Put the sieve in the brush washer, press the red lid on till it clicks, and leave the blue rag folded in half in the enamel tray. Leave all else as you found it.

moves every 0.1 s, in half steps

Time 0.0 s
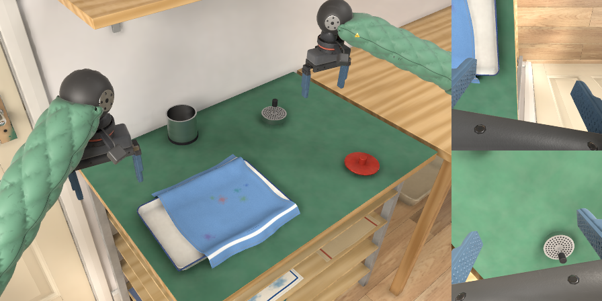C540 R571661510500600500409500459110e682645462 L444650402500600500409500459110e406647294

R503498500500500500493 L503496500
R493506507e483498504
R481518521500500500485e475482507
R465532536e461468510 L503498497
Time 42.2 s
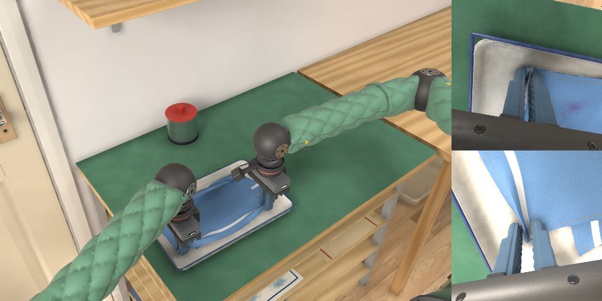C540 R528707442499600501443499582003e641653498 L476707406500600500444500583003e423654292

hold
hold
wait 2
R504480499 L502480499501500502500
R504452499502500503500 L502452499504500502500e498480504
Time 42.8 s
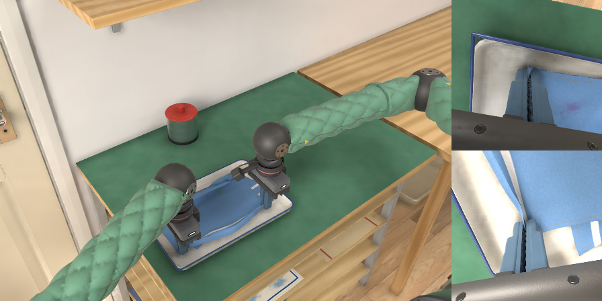C540 R528706442500600500443499582002e641652498 L476706406499600500444499583002e423653292

R503422500506500505500 L502422499505500504500e496468505
R504406499506500505500 L503406498506500505500e495464504
R504402499506500505500 L503400498506500505500
R506402501508500504500 L502398499506500505500
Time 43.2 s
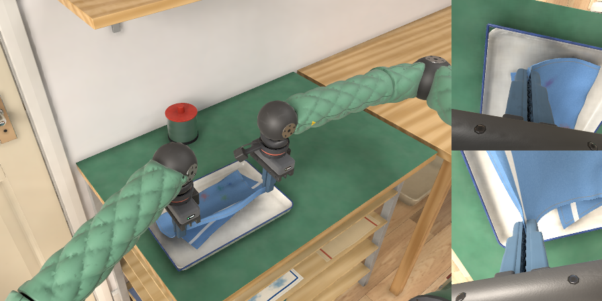C540 R529688442496600505443494582002e641643499 L476688406496600505444494583002e422646291

R504402499508502504500e491444502 L502400499506500505500
R506400498508500504500e492444503 L505402496508500504500e498466504
R511402492508500504500e497446500 L510402490509500506500e498480501
R518404484508500504500e499446498 L515404484508500507500e499464498
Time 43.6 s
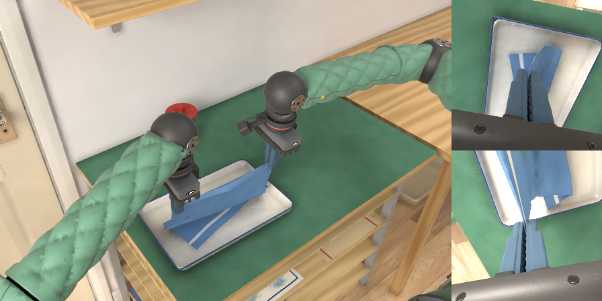C540 R530668441493599510444487582002e641630499 L476667405493599511444487582002e422639291

R525410474508500507500 L523412473508500507500
R529414469508500507500 L529412466508500507500
R534418465508500504500 L533416461506500505500
R537420460508500504500 L536418458506500505500
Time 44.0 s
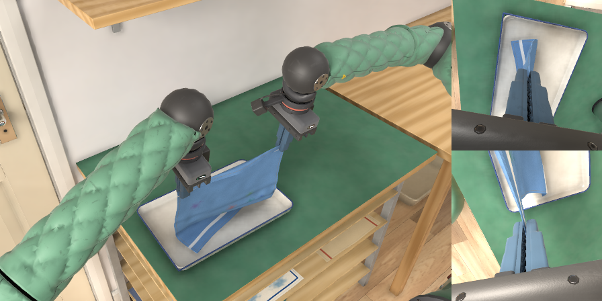C540 R535650435488598516445480581002e641619499 L482650398489598517445480581002e422631289

R541422455509500506500 L538424454508498507500
R543428453509498506500 L542428449508498507500
R546434448512498506500e500446490 L547432445510498507500e502462483
R548442447510500507500e502444489 L548440444510500507500
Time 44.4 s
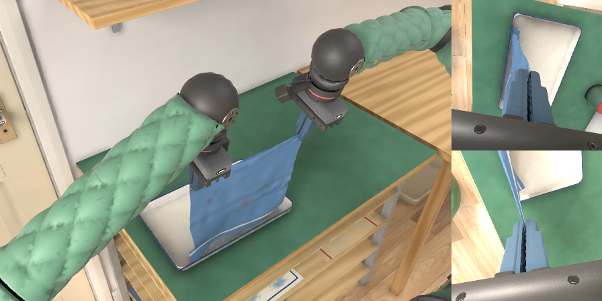C540 R543635425483596523445472579002e641607497 L490635388484596523445472579002e422623286

R544452452509500506500e509434486 L542452449509500508500
R535466464508500504500e518430484 L533464461506500505500
R520482480e516456491 L519482478
hold
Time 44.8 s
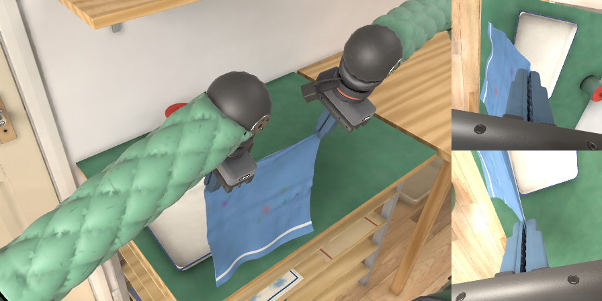C540 R550628417480594528446465577002e644593494 L497627380481594528447466577002e423618283

hold
hold
hold
L503496498
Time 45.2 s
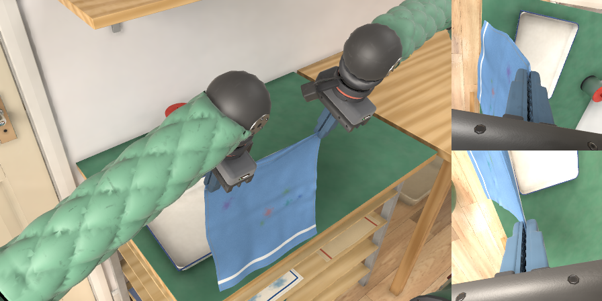C540 R550628417480594528446466577002e644593494 L496628380481594528447466578002e423618283

hold
hold
hold
hold
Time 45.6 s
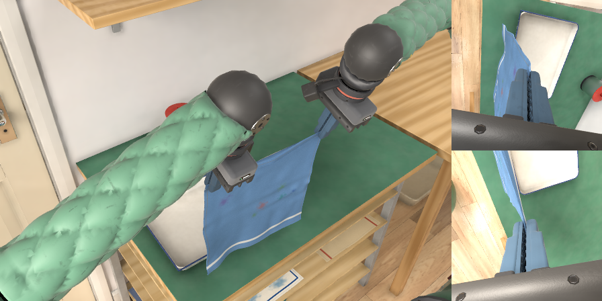C540 R550628417480594528446466577002e644593493 L497627380481594528447466577002e423617283

hold
hold
hold
hold
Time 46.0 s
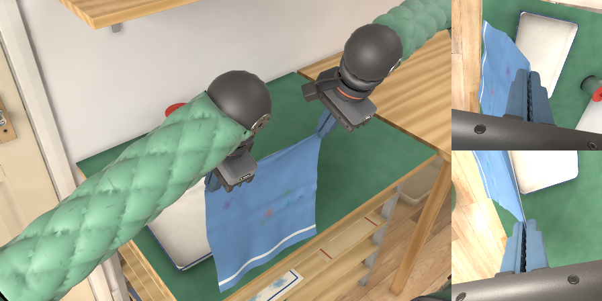C540 R550628417480594528446466577002e644593493 L497627380481594528447466577002e423617283

hold
hold
hold
hold
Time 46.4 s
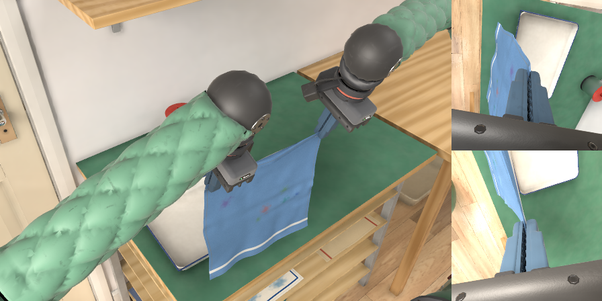C540 R550628417480594528446466577002e644593493 L497627380481594528447466577002e423617283

hold
hold
hold
hold
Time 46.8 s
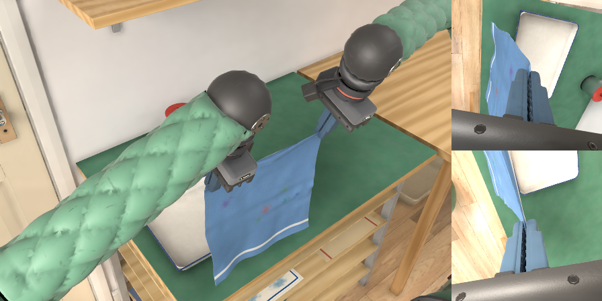C540 R550628417480594528446466577002e644593493 L497627380481594528447466577002e423617283

hold
hold
hold
hold
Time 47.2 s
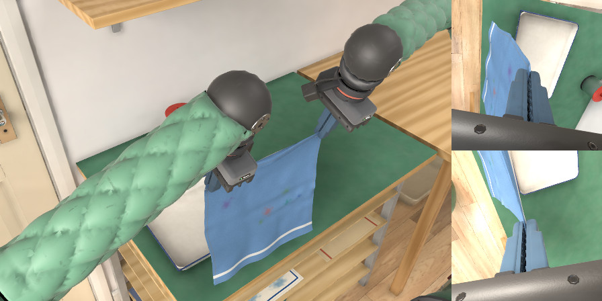C540 R550628417480594528446466577002e644593493 L497627380481594528447466577002e423617283

hold
hold
hold
hold
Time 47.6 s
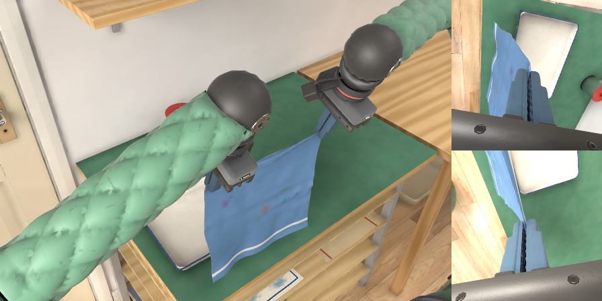C540 R550628417480594528446466577002e644593493 L497627380481594528447466577002e423617283

hold
hold
hold
hold
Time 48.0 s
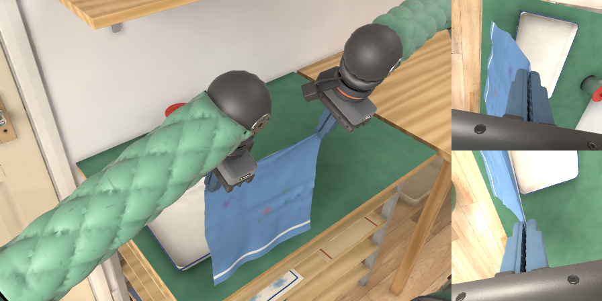C540 R550628417480594528446466577002e644593493 L497627380481594528447466577002e423617283

hold
hold
hold
hold
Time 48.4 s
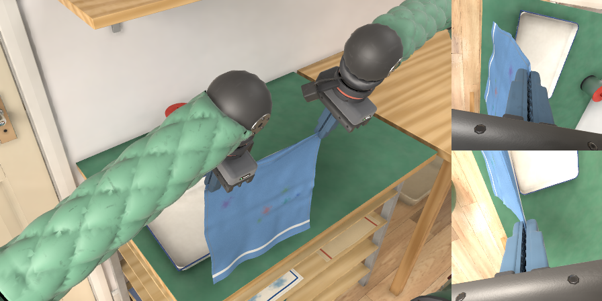C540 R550628417480594528446466577002e644593493 L497627380481594528447466577002e423617283

hold
hold
hold
R497524510e516490498 L497520510
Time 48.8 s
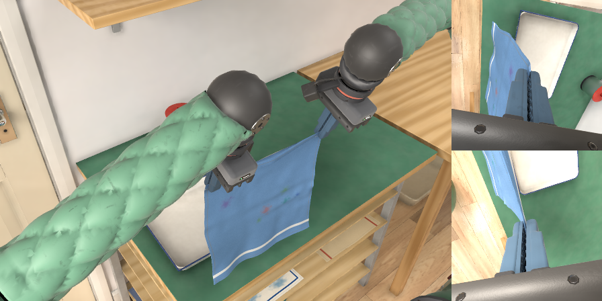C540 R550628417480594528446466577002e644593493 L497627380481594528447466577002e423617283

R491548522e521498502 L493540520
R481560539e514528509 L481552539
R468558554e506552515 L469548555
R455542571e505550514 L454536572
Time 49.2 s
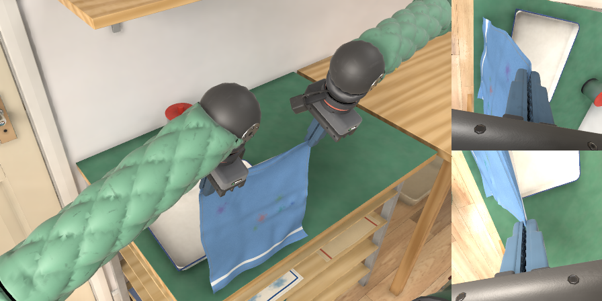C540 R545638424480594528446466577002e647595495 L493637387481594528447467578002e422623285

R446524582e503542510 L446520582
R443512585e502534509 L445510583
R443510585e495532506 L442510583
R443510585e492528506 L442510583
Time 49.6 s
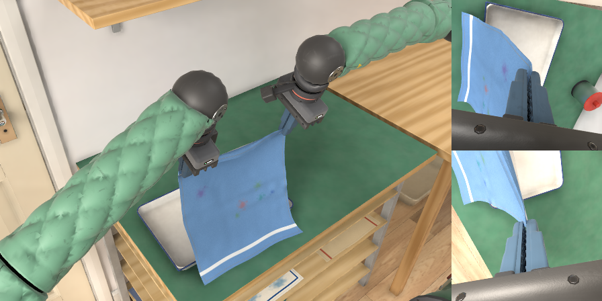C540 R534643441481594527446466577002e647602496 L481640404481594527446467578002e422626293

R442510586 L442510586
R443518585 L443516585
R448526581 L447526579
R454542572 L454542569
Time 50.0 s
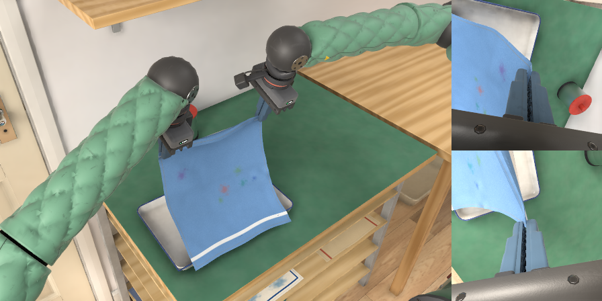C540 R521646458481594527446466577002e645606497 L469644422481594527446467578002e422629302

R460558560 L460556560
R465566553 L464566552
R467572552 L465572551
R468572551e479562505 L467570549e502532526
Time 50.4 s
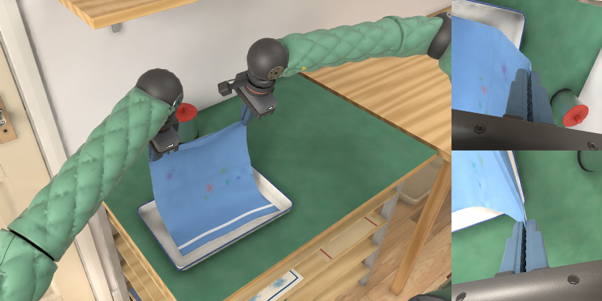C540 R513659470481594528446466577002e642615498 L461657434481594527447467578002e422636307

R469570548 L469570548
R474560542 L473560540
R479546533 L478548531
R490526517 L490524517
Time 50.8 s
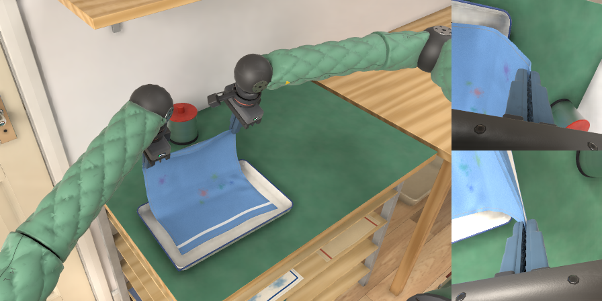C540 R507673479481594528446466577002e639624499 L454670443481594527447467578002e423641311

R499506506 L498506504
hold
hold
hold
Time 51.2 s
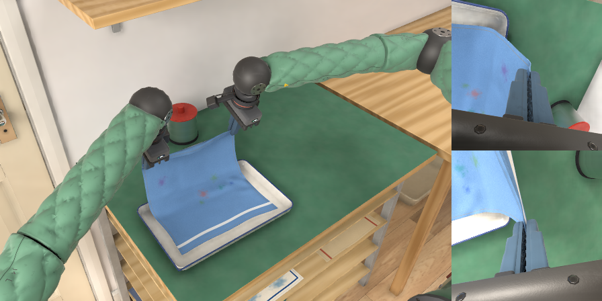C540 R507674480480594528446466577002e639624499 L454671443481594528447466577002e423641311

L501498502
R501500502 L501498502
L501498502
L501498502
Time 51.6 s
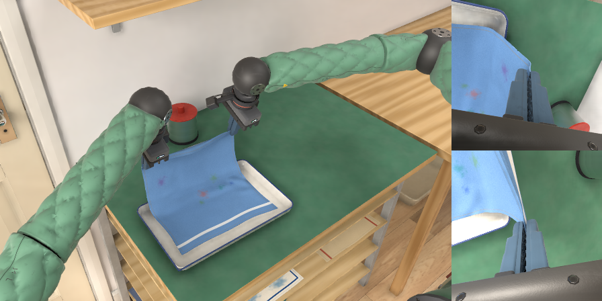C540 R506674480480594528446466577002e639624499 L454672443481594528447466578002e423642311

hold
hold
L504496499501500502500
R510500490499500498500 L510502490500500500500
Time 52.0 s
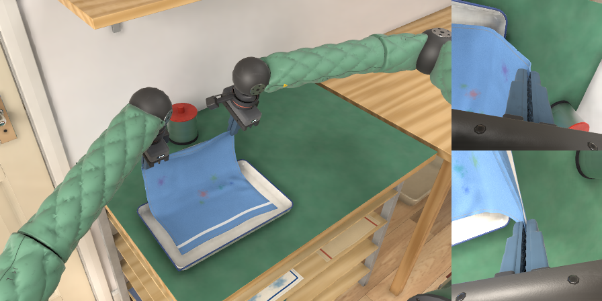C540 R506674480480594528446466577002e639624499 L454672443481594528447466577002e423642311

R520506473495500496500 L520510473496500498500
R531514452492500496500 L529518456492498496500
R541520437490500493500 L537524443490498493500
R547524433488500491500 L542530436488500491500e499512476
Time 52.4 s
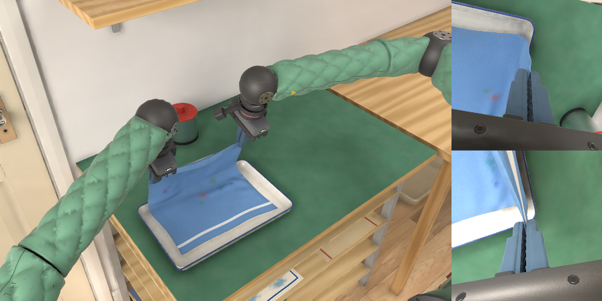C540 R513678469484596522445473579002e640626499 L460677434484596523445472579002e422643307

R545526437488500491500 L542534439488500491500e500508480
R542534439488502491500 L540538443487500492500
R540540443488500491500 L536540448487500492500
R536540448488500491500 L533542453488500491500
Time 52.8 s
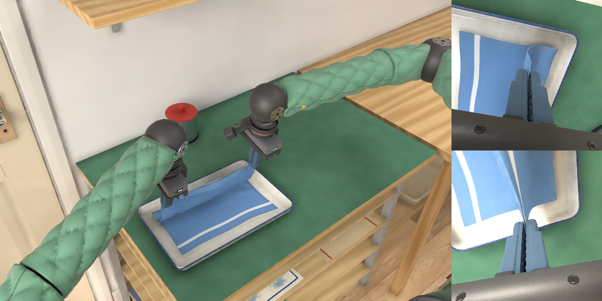C540 R521686457490598514444483581002e642631499 L467686422490598514444483581002e422645301

R534540455488500491500e497526500 L531542457488500491500
R532542459490500493500e500524500 L530542460490500493500
R530544460490500493500 L528540464490500493500
R527542465490500493500 L525540469490500493500
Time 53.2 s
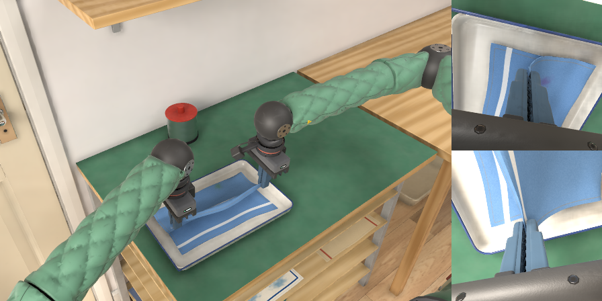C540 R527695448496600507443492582002e643636500 L473695414495600507443492582002e422649297

R523536471491500494500 L520538473491500494500
R519534476491500494500 L518536477491500494500
R515532479492500496500 L516530481492500496500
R512522486495500496500 L512522486495500496500
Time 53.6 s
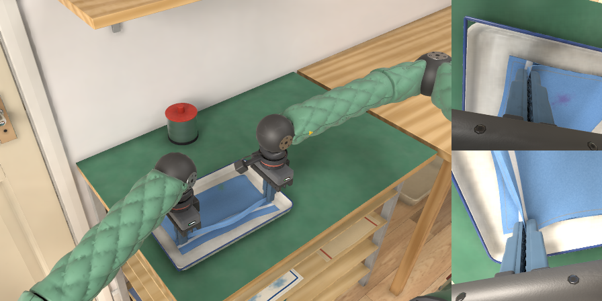C540 R530703443499600501443499582002e643641499 L476703409499600501443499582002e423653296

R508510494
R503500498 L503498498
hold
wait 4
L503496498
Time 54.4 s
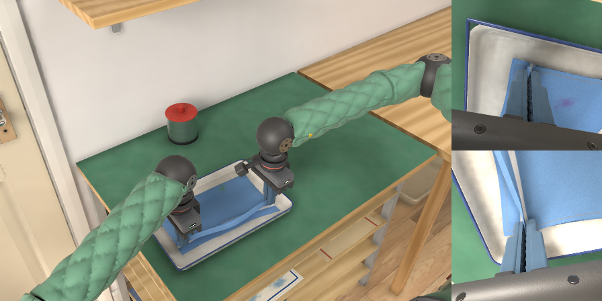C540 R531704443500600500443500582002e643642499 L476704409500600500443499582002e423653295

hold
hold
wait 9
R503496500500500500528 L503496500500500500528
hold
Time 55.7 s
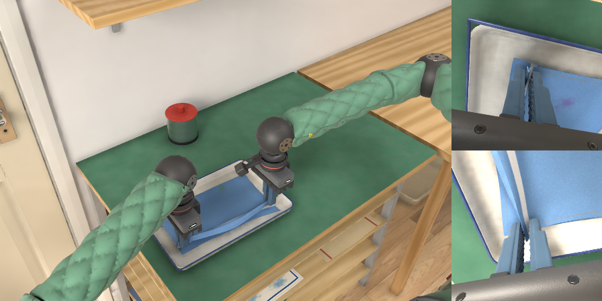C540 R531704443500600500443500582019e643642499 L476703409500600500443499582017e423653295

hold
hold
R502492499 L502490499
R502472499 L502470499e500486510
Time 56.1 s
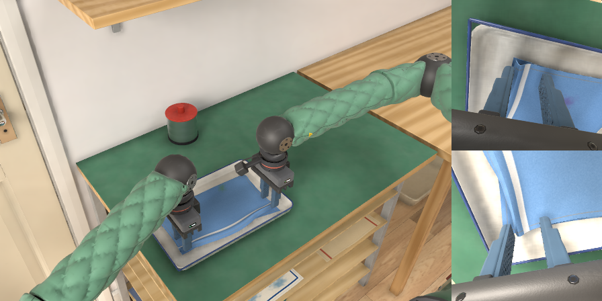C540 R531703443500600500443500582030e643642499 L476702409500600500443500582030e423653295

R505446496500500500509 L503446498500500500509
R513420490 L509418488
R523410481498500501536 L514410472500500500536
R538412467 L521412455
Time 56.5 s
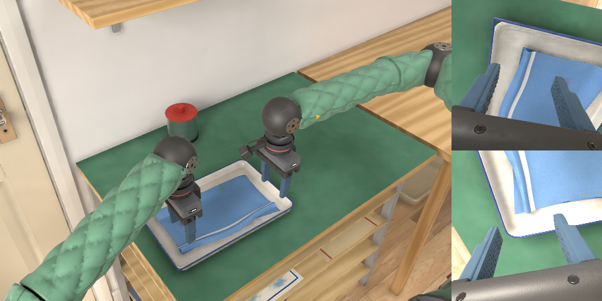C540 R534687440499600500443500582066e644635500 L478686405500600501443499582067e422647294

R551420455500500500535 L529420439498500501535
R559432449 L532430432
R557438450499500498523e517466500 L532438432499500498523e501474462
R547450460 L525450444499500498500e502476469
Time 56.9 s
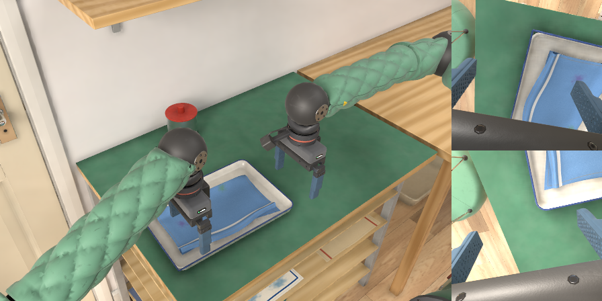C540 R545673430500600500443500582110e648627500 L484673391500600501443499582110e422640285

R534464472 L517466460
R519482486 L510482480
hold
R503500500500500500500
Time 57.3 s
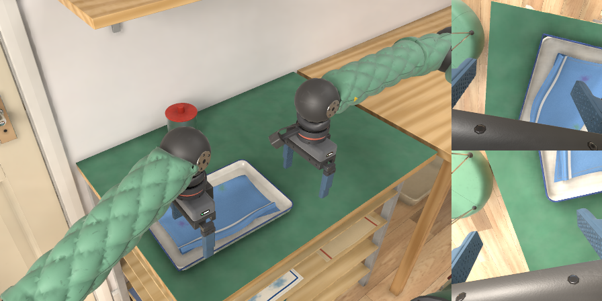C540 R548670427500600500443500582110e650624500 L485670388500600500443500582110e422638282

hold
hold
hold
R502496499
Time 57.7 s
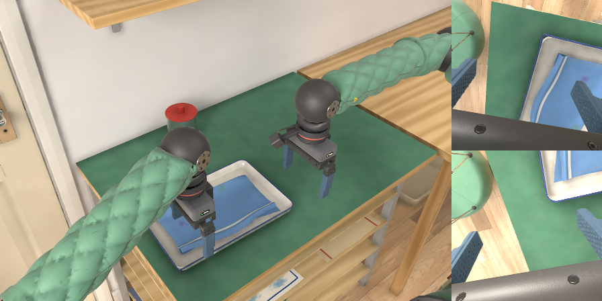C540 R548670427500600500443500582110e650624500 L485670387500600500443500582110e422638282

hold
hold
hold
hold
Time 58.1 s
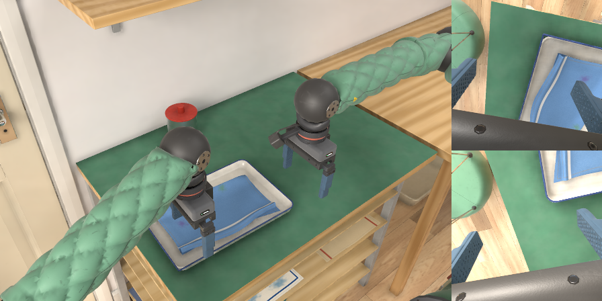C540 R548670427500600500443500582110e650624500 L485670387500600500443500582110e422638282

hold
hold
hold
hold
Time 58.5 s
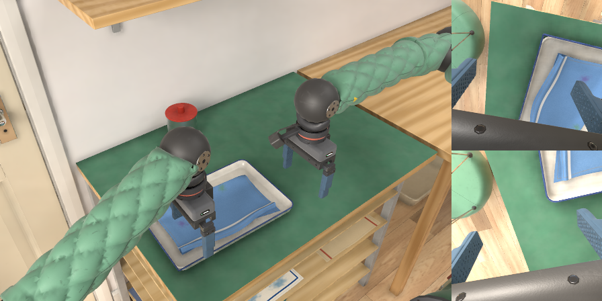C540 R548670427500600500443500582110e650624500 L485670387500600500443500582110e422638282

done
